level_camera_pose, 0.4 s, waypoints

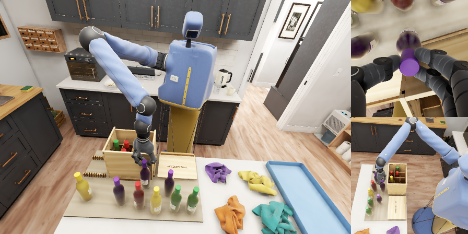R -104 741 561, 1 100 0, -93 0 36, 16, tips 0 -23 176, 15 16 178, -15 15 178. Base. Camera 1016, 5 59 80, 100 -9 0
R474685390501600500407500536016t500500500i500500500m500500500 B500500500

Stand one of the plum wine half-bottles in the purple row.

R474660390500600500420500560002t500530486i500477489m500476489 B500501500
